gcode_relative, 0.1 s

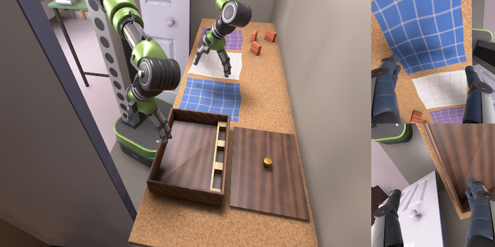R 465 -496 941, 0 0 -100, 100 0 0, 126, tips 0 -75 146, 12 74 147, -12 74 147. L 482 -96 941, 0 0 -100, -100 0 0, 126, tips 0 75 145, 12 -74 147, -12 -74 147. Base. Camera 804 -814 1451, -36 57 -74, 85 53 0

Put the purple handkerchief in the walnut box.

M100 (base) 1.0 0.5 0.3
